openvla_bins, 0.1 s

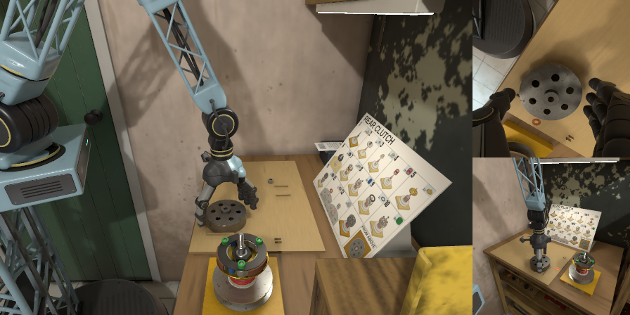R -31 151 837, 4 89 46, 82 -29 50, 137, tips 0 -82 176, 30 79 178, 0 79 178, -30 79 178. Camera 570, -4 -89 -46

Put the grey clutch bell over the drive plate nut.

128 130 129 128 128 128 231 128 128 128 128 128 128 128 128 128 128 128 128
